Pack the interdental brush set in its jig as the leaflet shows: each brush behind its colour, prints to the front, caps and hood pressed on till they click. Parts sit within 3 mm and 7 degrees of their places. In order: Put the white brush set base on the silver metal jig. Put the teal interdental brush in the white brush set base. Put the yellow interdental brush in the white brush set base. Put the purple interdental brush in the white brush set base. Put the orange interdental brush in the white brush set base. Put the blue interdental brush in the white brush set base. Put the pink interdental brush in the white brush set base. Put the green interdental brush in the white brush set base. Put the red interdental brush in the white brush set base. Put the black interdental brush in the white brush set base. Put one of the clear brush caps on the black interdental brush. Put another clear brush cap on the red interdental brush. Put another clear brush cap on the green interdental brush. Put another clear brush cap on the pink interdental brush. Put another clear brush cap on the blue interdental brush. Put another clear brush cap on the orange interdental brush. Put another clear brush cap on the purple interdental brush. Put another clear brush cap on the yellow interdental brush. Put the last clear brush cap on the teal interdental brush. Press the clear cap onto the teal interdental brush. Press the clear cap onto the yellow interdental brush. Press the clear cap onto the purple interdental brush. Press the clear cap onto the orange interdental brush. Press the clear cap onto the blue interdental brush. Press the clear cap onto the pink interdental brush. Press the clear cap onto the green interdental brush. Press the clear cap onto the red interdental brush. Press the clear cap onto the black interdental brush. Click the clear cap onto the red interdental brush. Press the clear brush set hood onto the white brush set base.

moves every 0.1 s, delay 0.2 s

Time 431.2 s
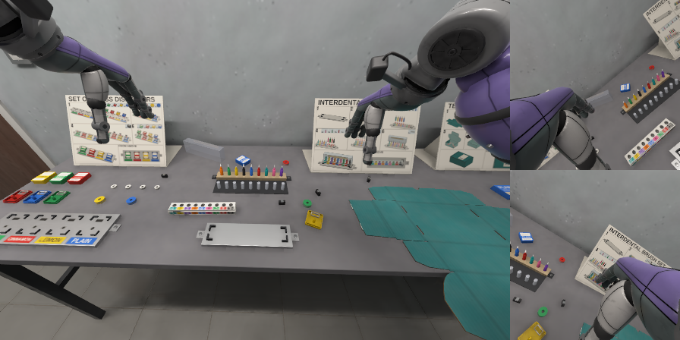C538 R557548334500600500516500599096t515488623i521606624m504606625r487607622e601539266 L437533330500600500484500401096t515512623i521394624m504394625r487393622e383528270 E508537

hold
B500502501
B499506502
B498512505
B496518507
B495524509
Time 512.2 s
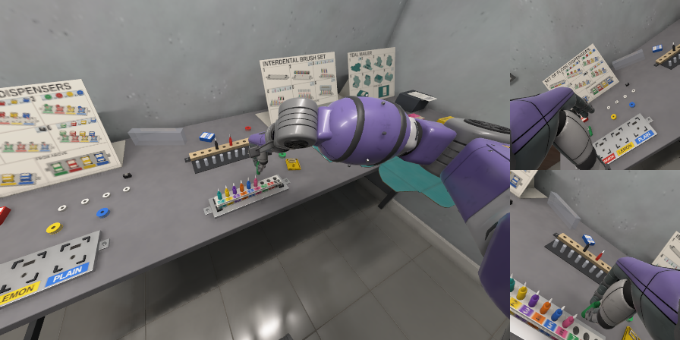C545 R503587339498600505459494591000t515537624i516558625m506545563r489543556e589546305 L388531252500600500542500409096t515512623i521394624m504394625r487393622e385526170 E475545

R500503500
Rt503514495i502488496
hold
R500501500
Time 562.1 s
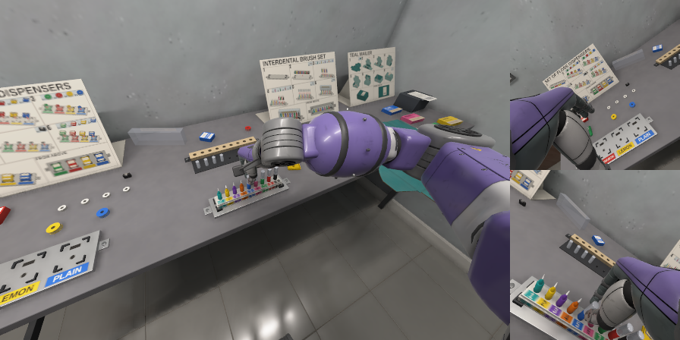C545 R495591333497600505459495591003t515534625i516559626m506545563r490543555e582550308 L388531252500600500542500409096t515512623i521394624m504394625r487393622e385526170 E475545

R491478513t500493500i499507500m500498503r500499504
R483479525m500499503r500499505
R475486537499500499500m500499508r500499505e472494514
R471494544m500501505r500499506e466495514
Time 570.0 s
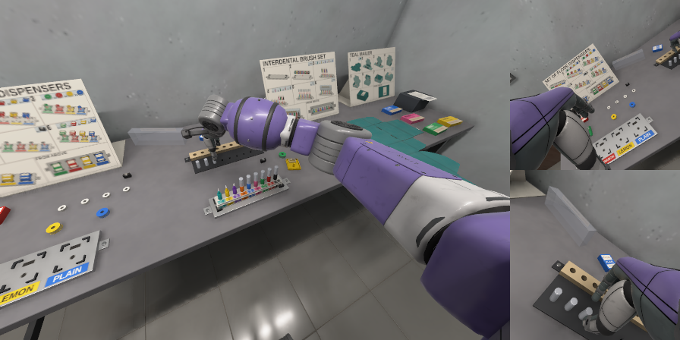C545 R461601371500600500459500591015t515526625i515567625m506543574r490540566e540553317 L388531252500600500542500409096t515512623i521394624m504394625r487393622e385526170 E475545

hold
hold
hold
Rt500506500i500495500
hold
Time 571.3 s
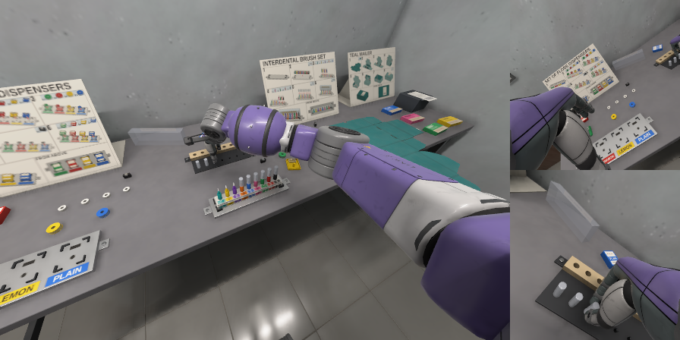C545 R461604371500600500459500591002t515534625i516558626m506543574r490540566e540555317 L388531252500600500542500409096t515512623i521394624m504394625r487393622e385526170 E475545

R500496500
R500490500t501509498m500500497r500500497
R501478499t501506498i501494498m500500497r500500497e503487504
R502466497t501504499i501496499m500500497
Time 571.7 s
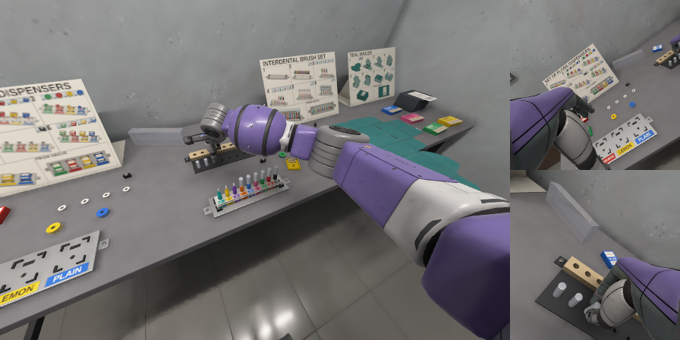C545 R461603371500600500459500591000t515536624i516558625m506543571r490540563e540555317 L388531252500600500542500409096t515512623i521394624m504394625r487393622e385526170 E475545

R507459488m500500497r500501498
R513459476500499500500
R520467465501499501500
R525478457502500501500e536495499
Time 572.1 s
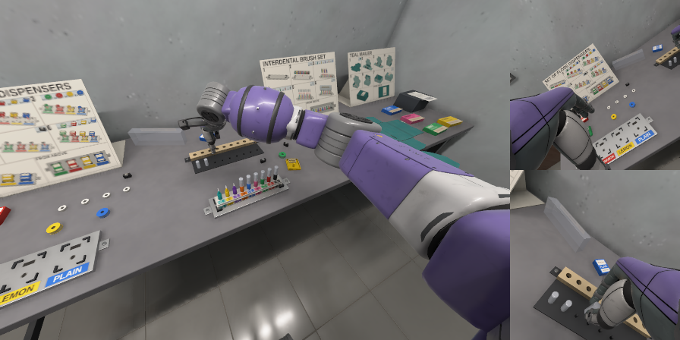C545 R463589367500600501459499591000t515536624i516558626m506544568r490541560e543549318 L388531252500600500542500409096t515512623i521394624m504394625r487393622e386526170 E475545

R527490452t501506498i501494498e535498497
R528497450501500500500t501507498i501493498m500501499r500501499e533500495
R527502451i501492497m500501498r500501498
R526504453500500500500t501508498i501492497m500500497
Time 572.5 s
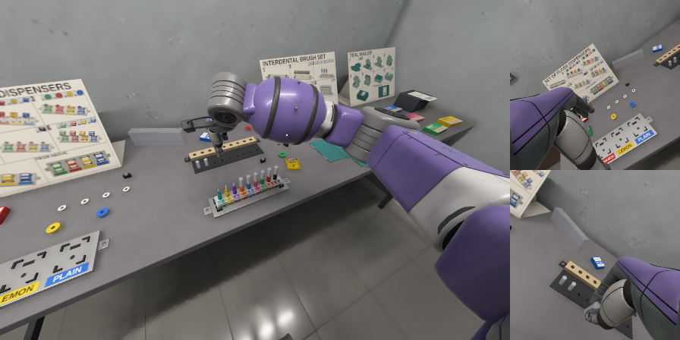C545 R473580349498600504459496591000t515536624i516558626m506544567r490541560e557547318 L388531252500600500542500409096t515512623i521394624m504394625r487393622e385526170 E475545

R522506461m500500497r500501498
R515509473r499501498
R508509486t502509497
Rt501508497i500494498
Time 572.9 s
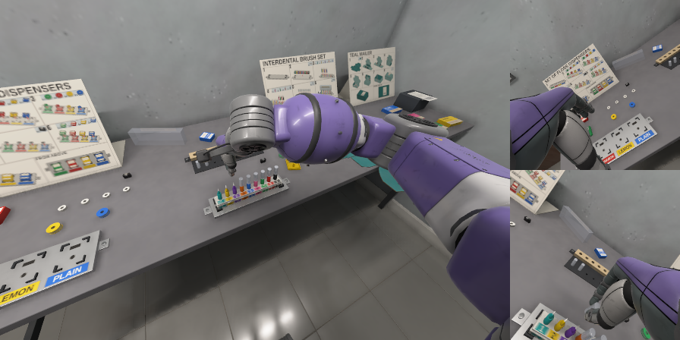C545 R483582331497600505459494591000t515536625i516557625m506544564r490543557e568549315 L388531252500600500542500409096t515512623i521394624m504394625r487393622e385526170 E475545

Rt501505499i500497499m500500501r500499501
Rt501504499m500500502r501499502
Rm500500503r501499503
R499503499499500499500t501504499
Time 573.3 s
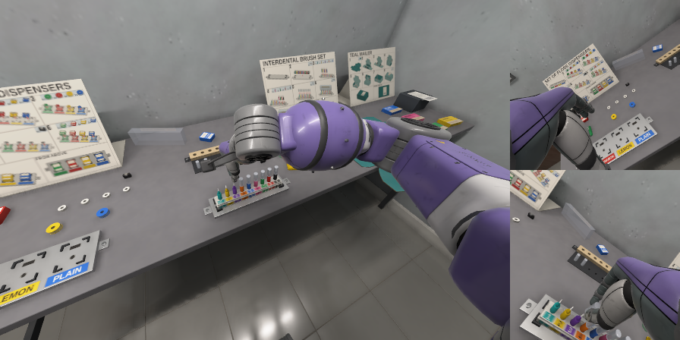C545 R484584329498600505459495591000t515536624i516558625m506545564r489543557e570550314 L388531252500600500542500409096t515512623i521394624m504394625r487393622e385526170 E475545

R498507499498500497500
R498511498
R499512499500500498500m500499501r500499501
R500511500500500499500
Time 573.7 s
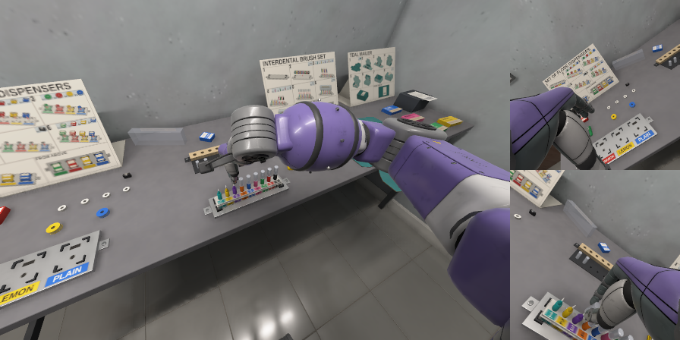C545 R484586328500600503459498591000t515536625i516558625m507544567r490542559e569550314 L388531252500600500542500409096t515512623i521394624m504394625r487393622e385526170 E475545

R500509500
R500507500
R500506500e501499500
hold
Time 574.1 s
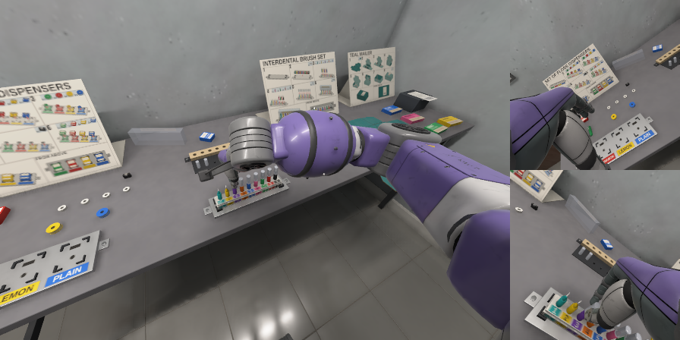C545 R484590328501600503459498591000t516536625i516558625m507544567r490541560e568552314 L388531252500600500542500409096t515512623i521394624m504394625r487393622e385526170 E475545

hold
hold
Rt500502499i500498499
R500499500t500501500i500499500
Rt500499500i500501500
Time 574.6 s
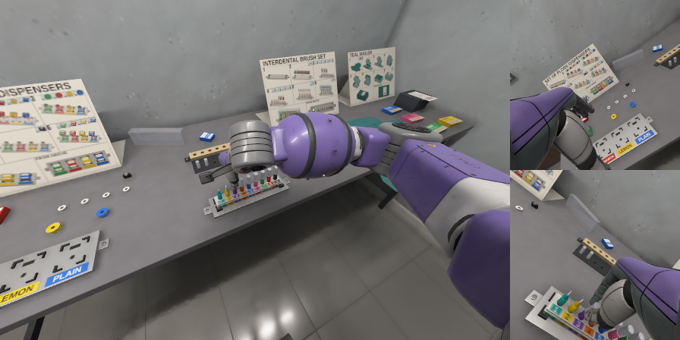C545 R484591328501600503459498591000t515536625i516558625m507543567r490541560e568552314 L388530252500600500542500409096t515512623i521394624m504394625r487393622e385526170 E475545

R500497500t500498500i500502500
R500489500t500498500i500502500
R498481502t500497500i499503500
R490477512t500492500i499507500m500500502r500500502
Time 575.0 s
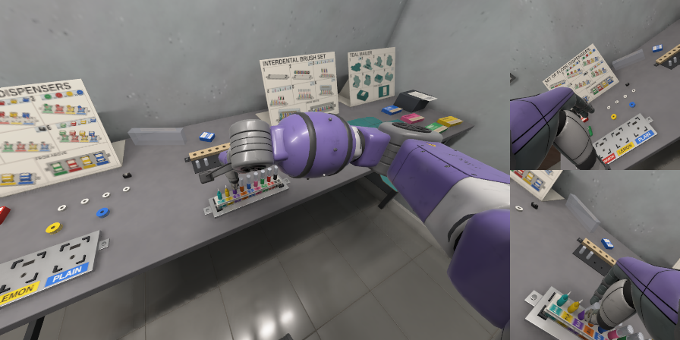C545 R484590328501600503459498591002t515534625i516559625m507544567r490541560e568552314 L388530252500600500542500409096t515512623i521394624m504394625r487393622e385526170 E475545

R481479524t500493500m500500504r500499504
R473485536m500500505r500499504
R468494542499500501500m500499503r500500503e471493507
R466499544m500500502r500500502e468494506
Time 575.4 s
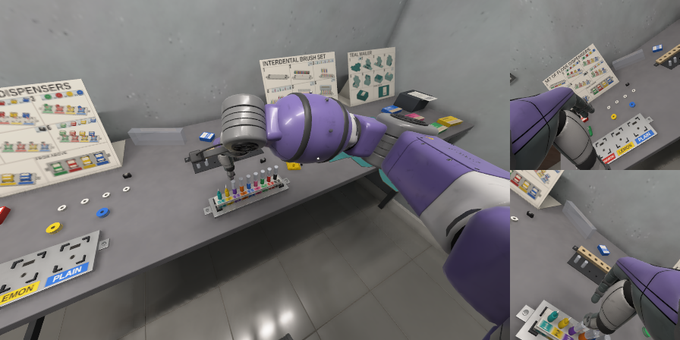C545 R480582333501600503459498591012t515528625i515565625m507543569r490541562e564548316 L388530252500600500542500409096t515512623i521394624m504394625r487393622e385526171 E475545

R466502545500500501500m500500502e465496504
R467509543500500501500e463499502
R469517540500500501500
R474531534500500501500
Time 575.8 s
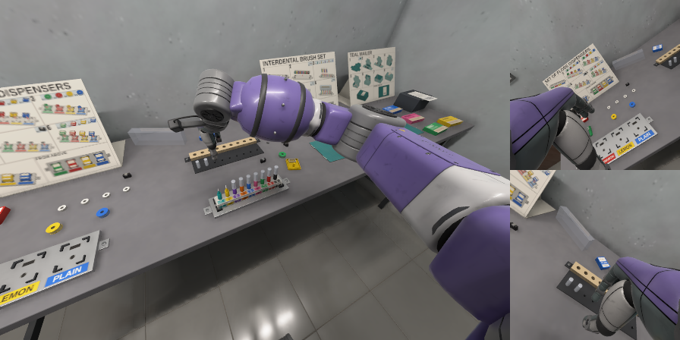C545 R466581352501600500459500591014t515526625i515567625m507543573r490540565e549546319 L388531252500600500542500409096t515512623i521394624m504394625r487393622e385526170 E475545

R482541525
R490542514
R496535505
R499527501
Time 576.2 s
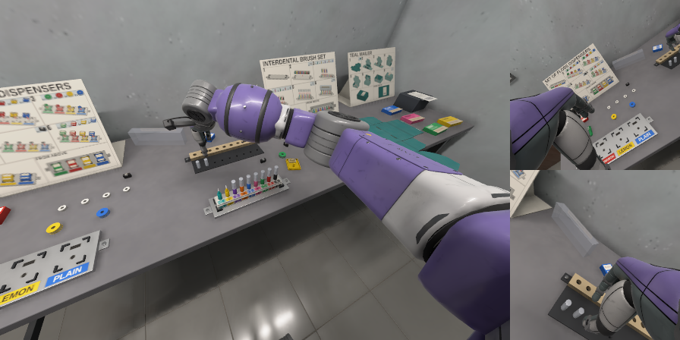C545 R455592366501600499459501591014t515526625i515567625m507543574r490540566e536549318 L388531252500600500542500409096t515512623i521394624m504394625r487393622e385526170 E475545

R500519500
R500509500
R500503500500500500500
R500500500
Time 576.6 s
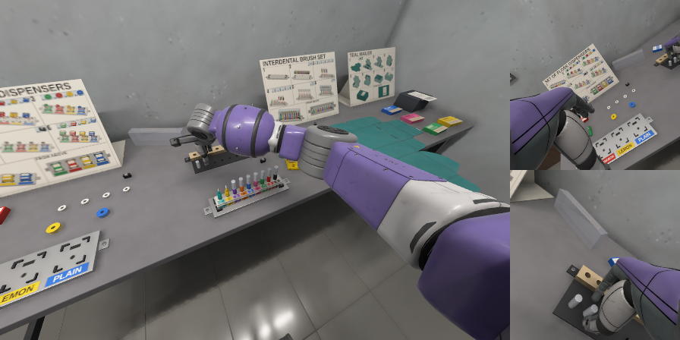C545 R454604368500600500459500591014t515526625i515567625m507543574r490540566e534555316 L388531252500600500542500409096t515512623i521394624m504394625r487393622e385526170 E475545

hold
Rt500504500i500497500
Rt500506500i500495500
R501500501t500506500
Rt500505500i501495500
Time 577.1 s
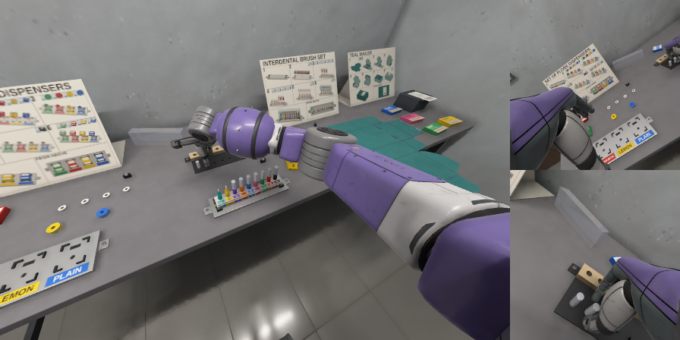C545 R454605368500600500459500591012t515528625i515566625m507543574r490540566e534555316 L388531252500600500542500409096t515512623i521394624m504394625r487393622e385526170 E475545

Rt500505500i501495500
Rt500505500i501495500
Rt500503500i500495500
Ri500498500
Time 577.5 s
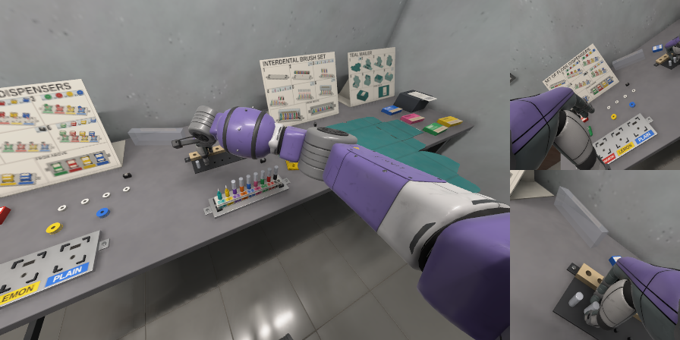C545 R454605368500600500459500591003t515534625i516560626m507543574r490540566e534555316 L388531252500600500542500409096t515512623i521394624m504394625r487393622e385526170 E475545

Rt500506498i500495498m500500499
Rt501511496i502492496m500500497r500500497
R500499500
R500493500i501492498m500500497r500500497
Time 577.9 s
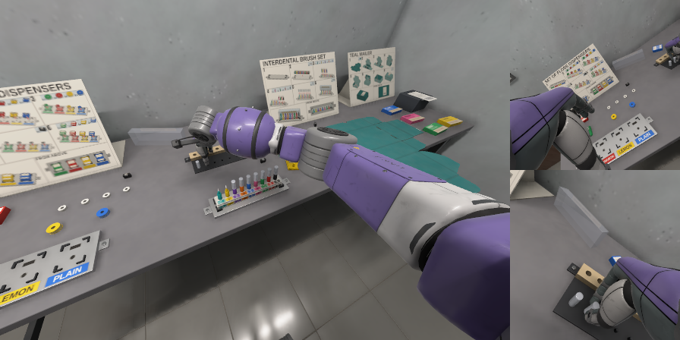C545 R454604368500600500459500591001t515535625i516558626m507543574r490540566e534555316 L388531252500600500542500409096t515512623i521394624m504394625r487393622e385526170 E475545

R500484500m500500497r500500497e501490503
R501471498i501491498m500500497e504484505
R504462493t500508498m500500497r500500497e508482506
R510458482
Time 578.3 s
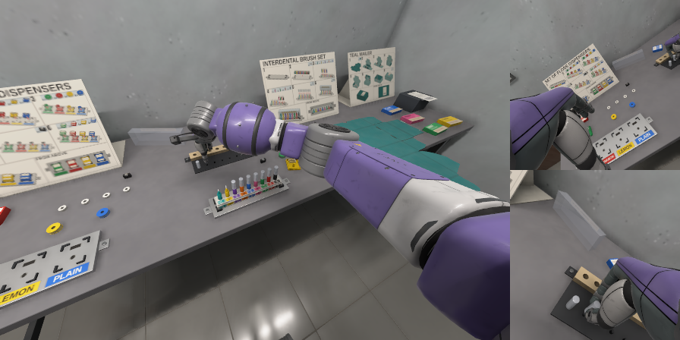C545 R454600368500600500459500591000t515537624i516559626m507543570r490540561e535554317 L388531252500600500542500409096t515512623i521394624m504394625r487393622e385526170 E475545

R518461471501500500500i501490497m500500497r500501497
R524473461502500501500
R528484455502500501500m500500497
R529494452501500500500r500501499e533501498
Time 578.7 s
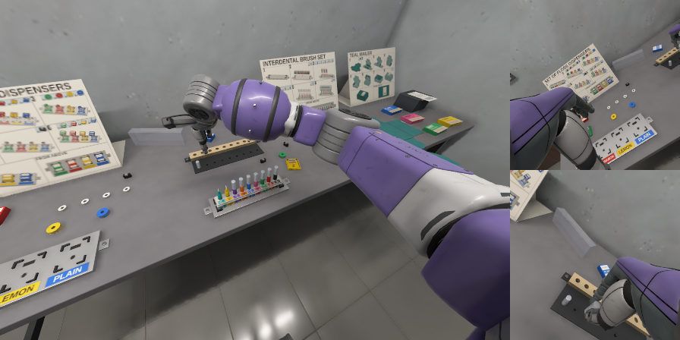C545 R459583359499600502459498591000t515536624i516558626m507543566r490541558e541548319 L388531252500600500542500409096t515512623i521394624m504394625r487393622e385526170 E475545

R529500452501501500500e530501497
R529504452t501510497m500501498r499501499e527503496
R527505456
R520508467
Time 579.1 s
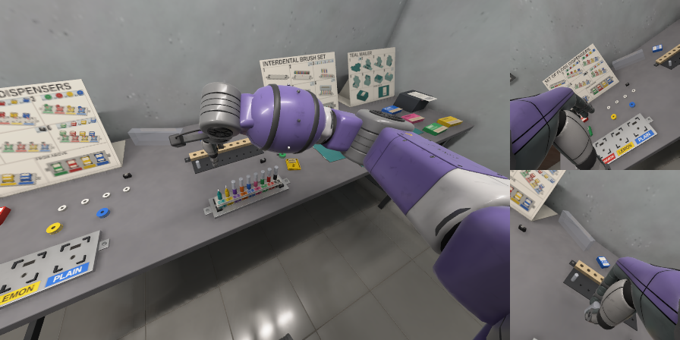C545 R471581339498600505459494591000t515536625i516558626m507544564r490542557e556548318 L388531252500600500542500409096t515512623i521394624m504394625r487393622e385526170 E475545

R512510480
R505507491
hold
hold
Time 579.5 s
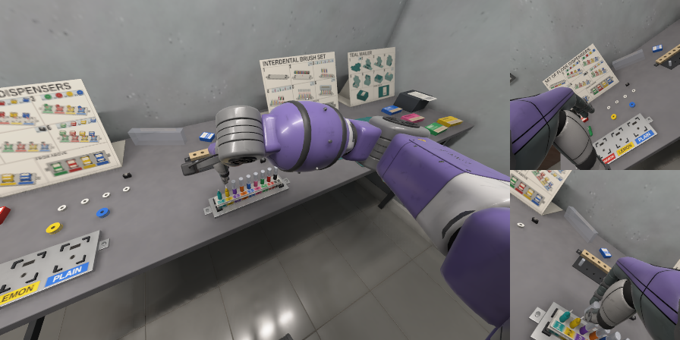C545 R478584326498600505459495591000t515536625i516558626m507545563r489542556e563550316 L388531252500600500542500409096t515512623i521394624m504394625r487393622e385526170 E475545

hold
R500505499
R500509499
R500512499501500501500
R500512500
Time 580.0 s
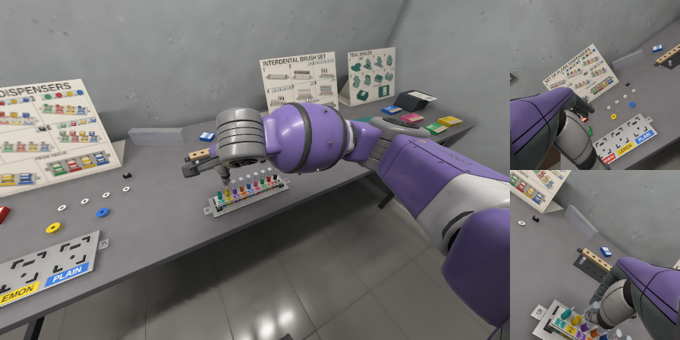C545 R479585326498600504459495591000t515536625i516558626m507545563r489542556e563551316 L388531252500600500542500409096t515512623i521394624m504394625r487393622e385526170 E475545

R500510500
R500508500
R500507500
R500505500
